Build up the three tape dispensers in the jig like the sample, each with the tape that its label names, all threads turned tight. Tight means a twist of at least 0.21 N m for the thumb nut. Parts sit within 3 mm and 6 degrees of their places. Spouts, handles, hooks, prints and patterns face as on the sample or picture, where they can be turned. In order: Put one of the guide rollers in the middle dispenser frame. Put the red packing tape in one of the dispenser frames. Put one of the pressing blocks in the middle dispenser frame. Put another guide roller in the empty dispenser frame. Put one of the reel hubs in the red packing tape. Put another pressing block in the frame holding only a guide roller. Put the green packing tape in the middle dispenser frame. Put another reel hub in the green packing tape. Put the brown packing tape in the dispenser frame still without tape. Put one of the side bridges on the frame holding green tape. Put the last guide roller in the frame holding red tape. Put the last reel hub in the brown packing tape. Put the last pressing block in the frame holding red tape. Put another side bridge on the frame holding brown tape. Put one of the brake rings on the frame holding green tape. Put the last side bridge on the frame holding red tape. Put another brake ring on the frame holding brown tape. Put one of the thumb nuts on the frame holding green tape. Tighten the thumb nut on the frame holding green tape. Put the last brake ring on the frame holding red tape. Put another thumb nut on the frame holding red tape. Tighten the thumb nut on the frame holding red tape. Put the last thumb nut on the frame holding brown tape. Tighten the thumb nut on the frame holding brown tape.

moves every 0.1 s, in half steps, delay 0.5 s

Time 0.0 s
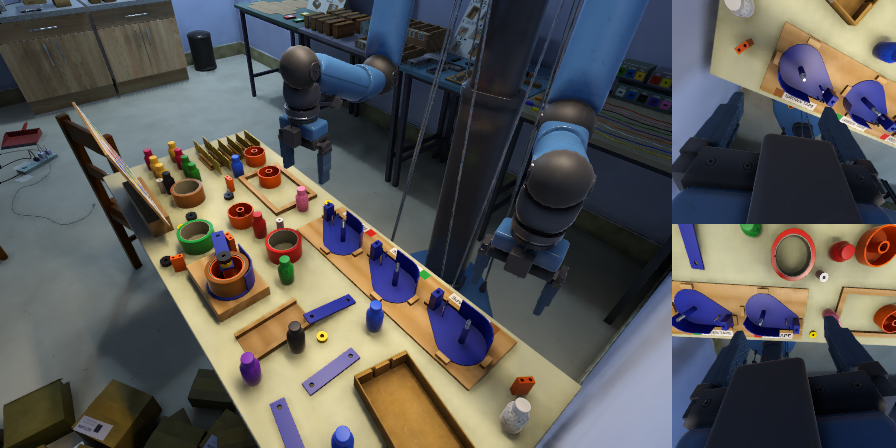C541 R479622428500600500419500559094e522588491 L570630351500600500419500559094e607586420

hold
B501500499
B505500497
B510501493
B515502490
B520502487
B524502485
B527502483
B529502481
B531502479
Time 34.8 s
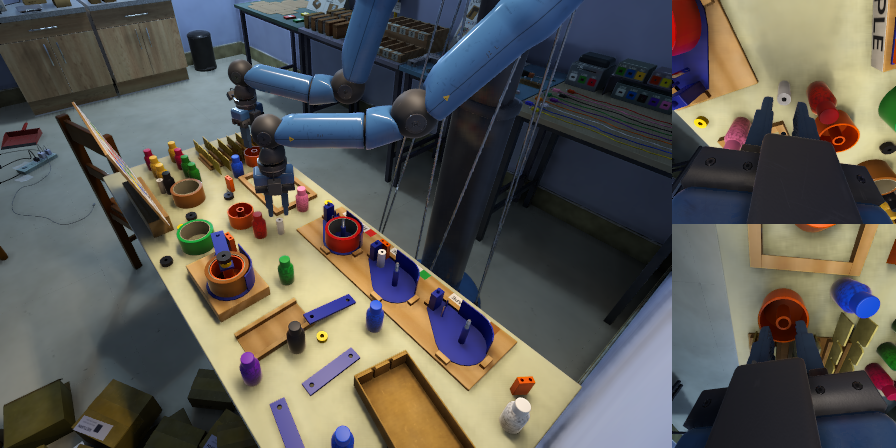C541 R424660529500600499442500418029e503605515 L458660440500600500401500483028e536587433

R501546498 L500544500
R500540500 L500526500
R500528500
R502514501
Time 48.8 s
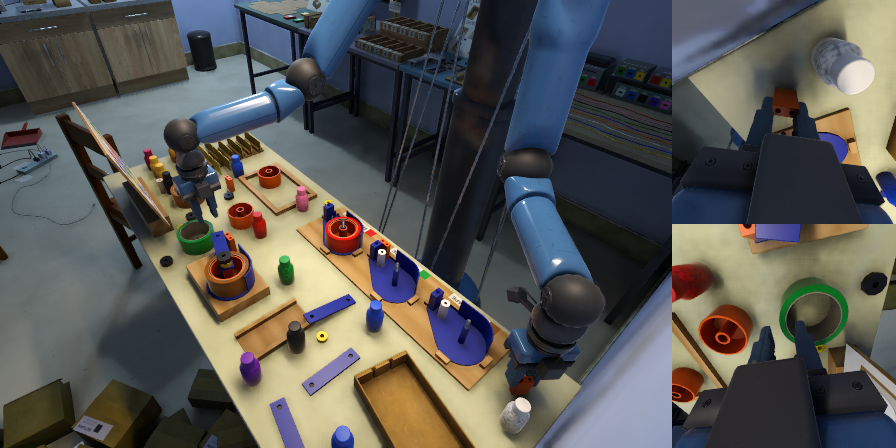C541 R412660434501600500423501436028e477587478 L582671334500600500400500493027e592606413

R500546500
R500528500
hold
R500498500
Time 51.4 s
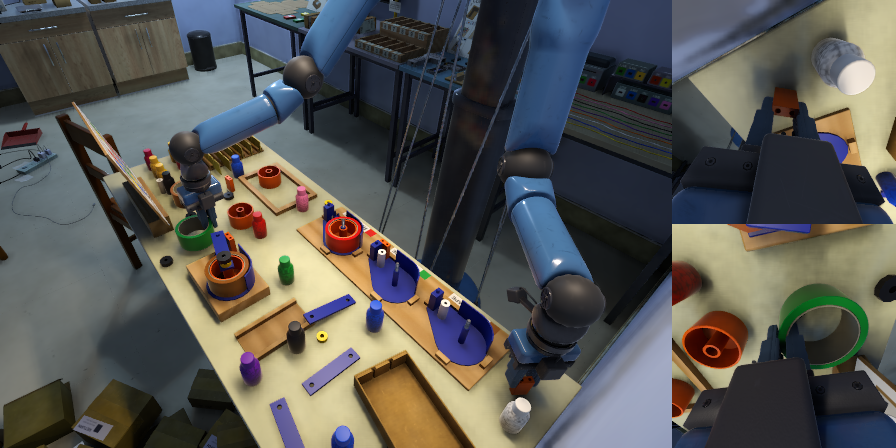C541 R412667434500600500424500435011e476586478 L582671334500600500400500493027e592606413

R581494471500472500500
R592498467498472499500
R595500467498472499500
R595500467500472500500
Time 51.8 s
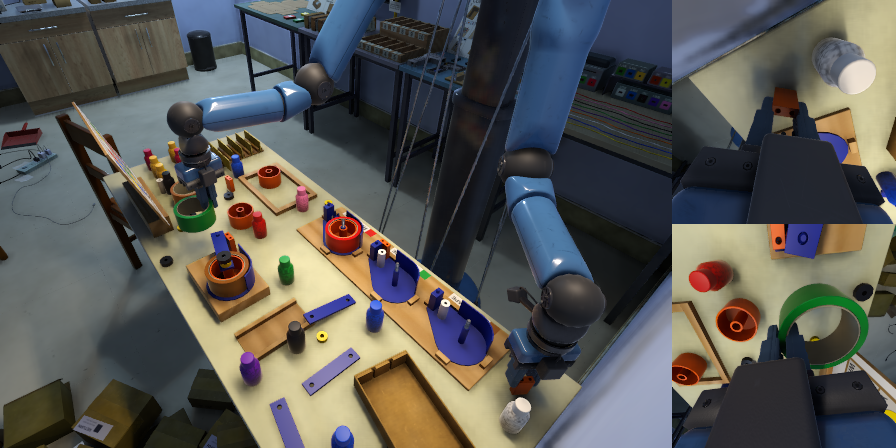C541 R416650433499600500430499429011e482591480 L583671334500600500400500493027e592606413

R596500468501474498500
R595500467500474500500
R593500466498474499500
R595500467498474499500
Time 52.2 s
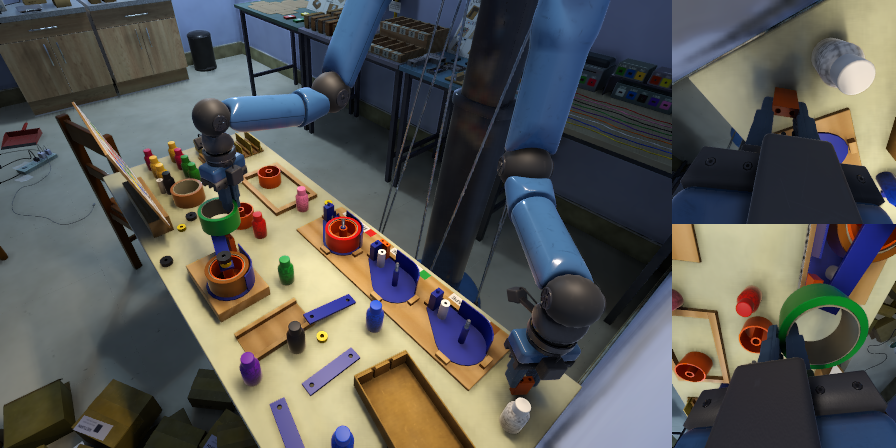C541 R435646426500600500447500415011e493596481 L582671334500600500400500493027e592606413

R595498467500474500500
R595500467500474500500
R595500467500474497500
R595500467500474497500
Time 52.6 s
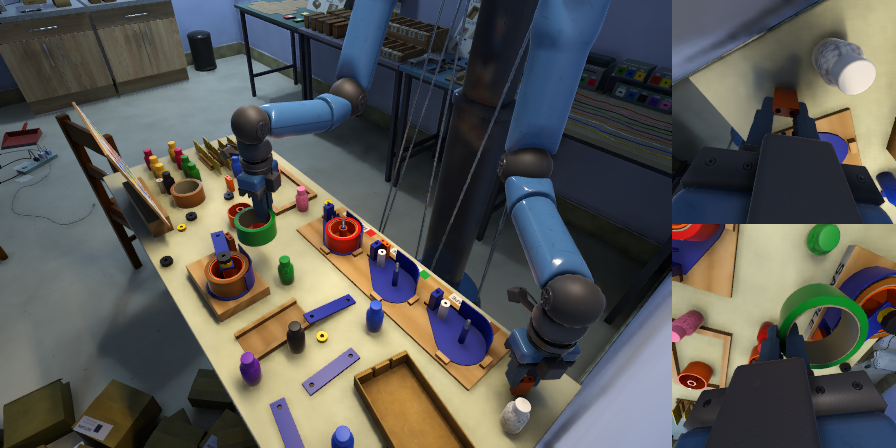C541 R454646420500600500464500407011e503600482 L583671334500600500400500493027e592606413

R595500467498474499500
R595500467500472500500
R595502467500472500500
R592502467498470499500
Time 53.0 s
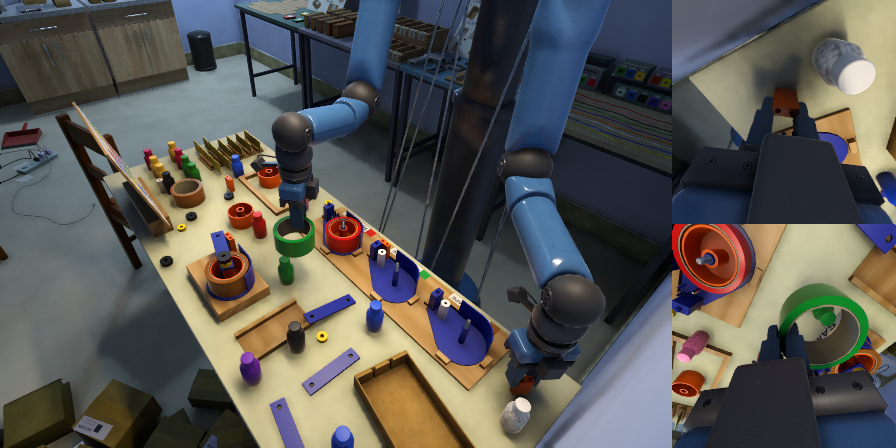C541 R475646412499600500484500401011e511602483 L583671334500600500400500493027e592606413

R588504469498468499500
R577504473498470499500
R551506482498476499500
R526506490500474500500
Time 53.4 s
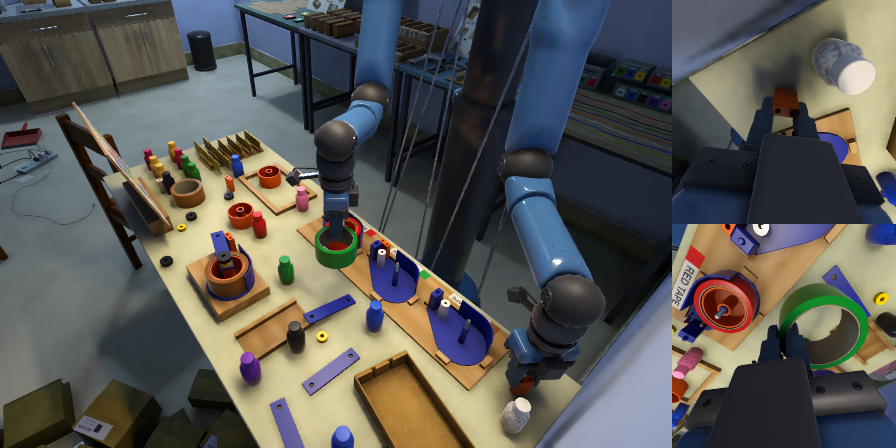C541 R499647404499600500507500400011e517602480 L582671334500600500400500493027e592606413

R508502496500444500500
R500498500498412499500
R499498502498406499500
R500498500500416500500
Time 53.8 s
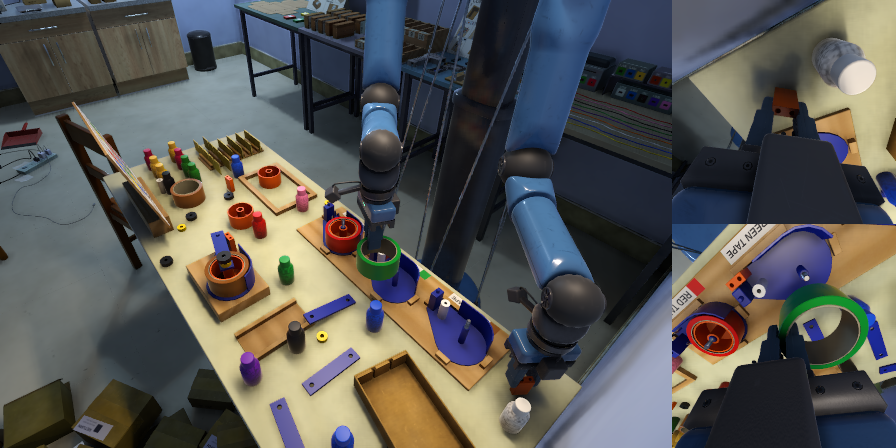C541 R518648397499600500530500405011e523601476 L583671334500600500400500493027e592606413

R500500500500442500500
R500500500500468500500
R500498500500486500500
R500498500
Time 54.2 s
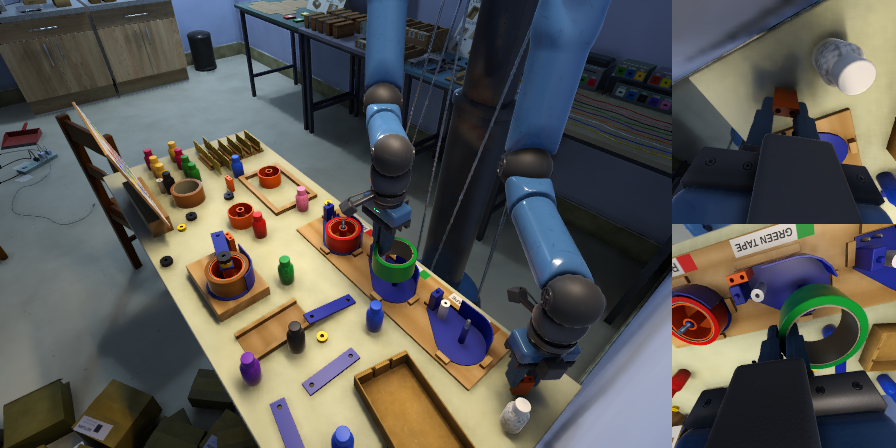C541 R521649396500600500567500426011e524600476 L583671334500600500400500493027e592606413

hold
hold
R500516500
R500534500
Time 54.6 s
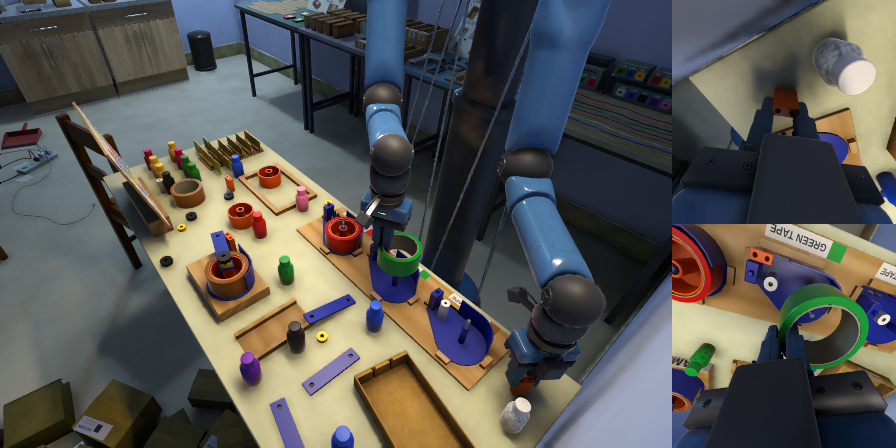C541 R521649396500600500593500463011e524600476 L583671334500600500400500493027e592606413

R499544502
R499548502
R500554500
R502558501
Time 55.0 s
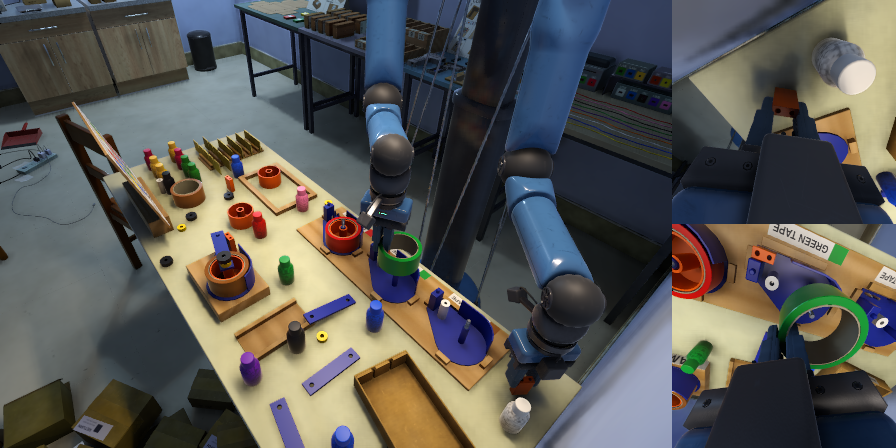C541 R521649396500600500594500465011e524600475 L583671334500600500400500493027e592606413

R502546501
R500530500
R500514500
hold
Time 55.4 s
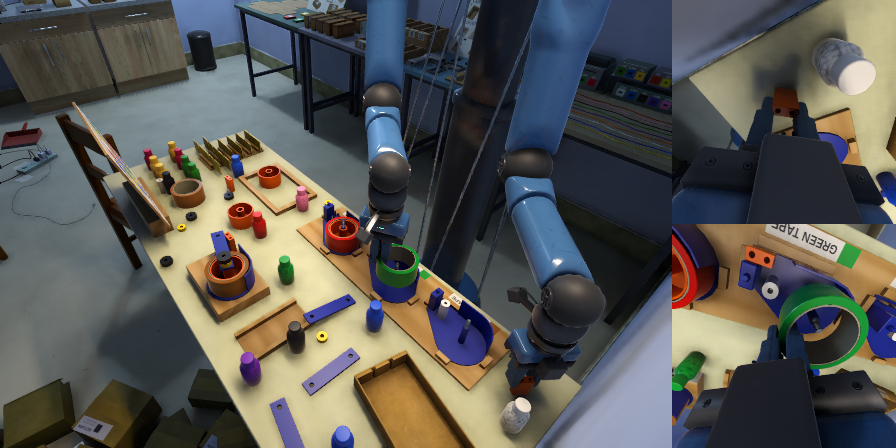C541 R521660396500600500594500465011e524600476 L583671334500600500400500493027e592606413

hold
R500500500500500500510
R500500500500500500509
hold
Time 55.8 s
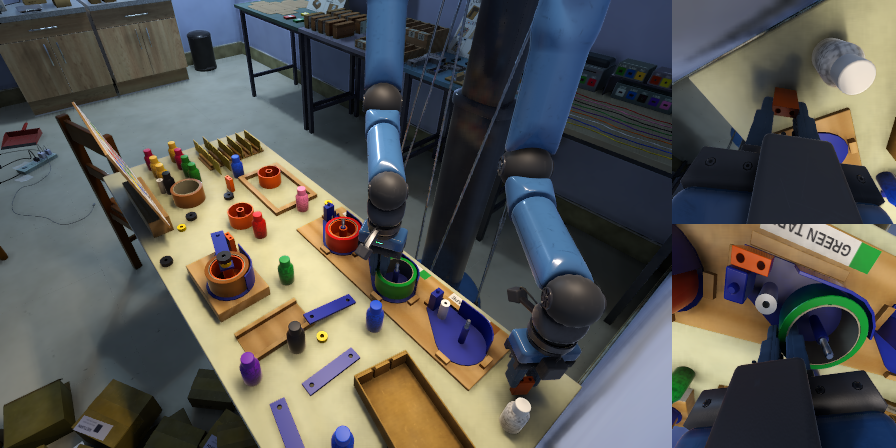C541 R521669396500600500594500465011e524600476 L583671334500600500400500493027e592606413

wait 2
R500486500
R500464500
R500458500
R500462503500504500509
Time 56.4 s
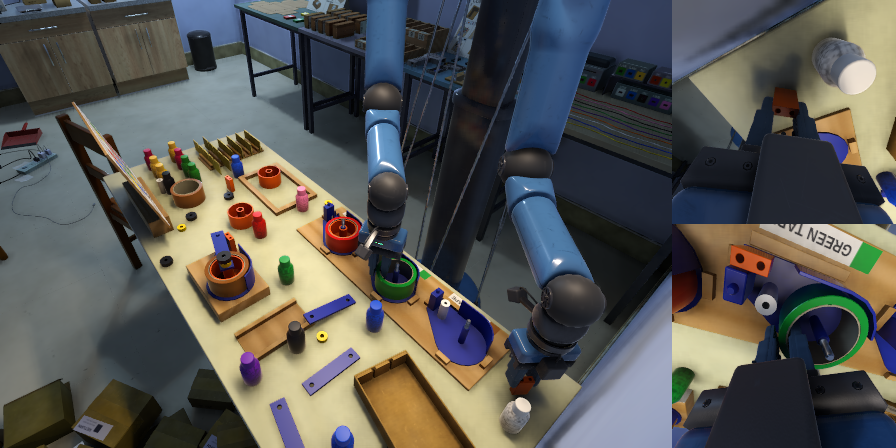C541 R521669396500600500594500465017e524600476 L583671334500600500400500493027e592606413

R491468514500514500500
R479472529501524498500
R462476549503530500500
R448480566502534501500
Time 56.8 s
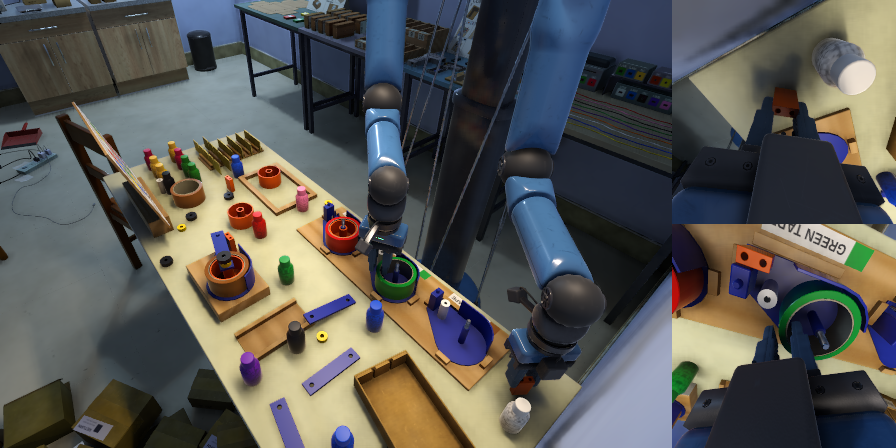C541 R521664396500600500594500465020e524600476 L583671334500600500400500493027e592606413

R440486575500534500500
R439490580500534500500
R437492583500532500500
R435494581502532501500
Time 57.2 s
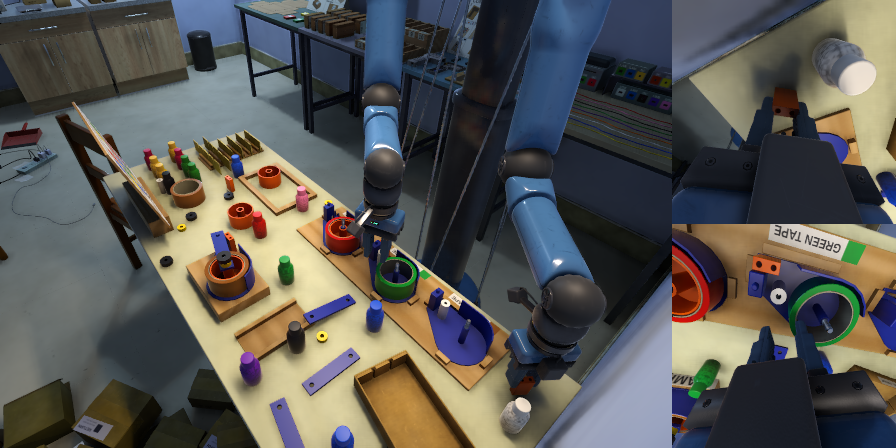C541 R518657400500600500588500453029e523602479 L583671334500600500400500493027e592606413

R436496580502530501500
R435498581502530501500
R435498584502530501500
R437500583500530500500
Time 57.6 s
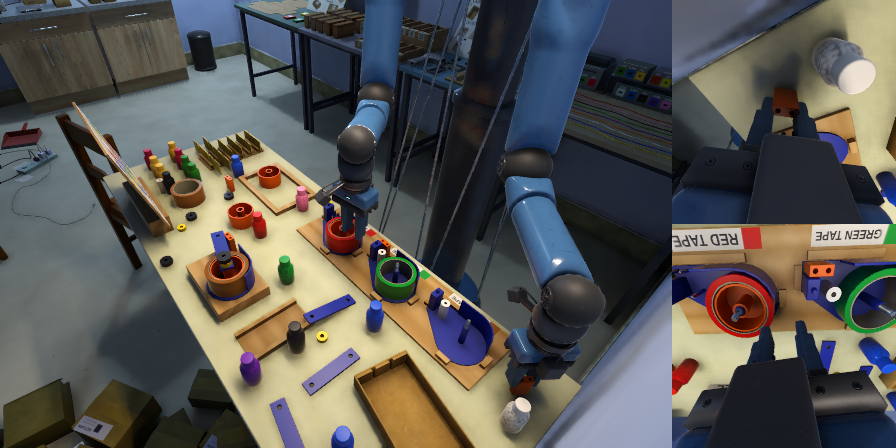C541 R505654417500600500573499431029e521606493 L582671334500600500400500493027e592606413

R435500581500528500500
R435500581502528501500
R435502581502530501500
R435502581502530501500
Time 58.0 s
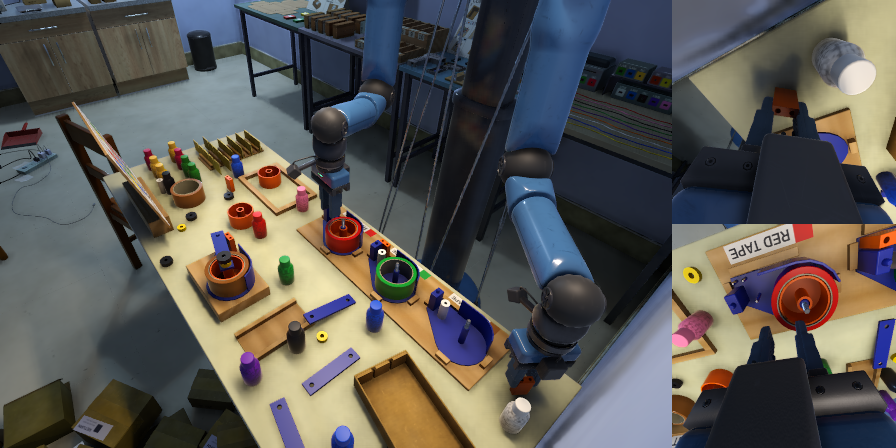C541 R490653435500600500555500416029e522607506 L583671334500600500400500493027e592606413

R432502582502530501500
R434504583502530501500
R434506583502530501500
R435506581502532501500
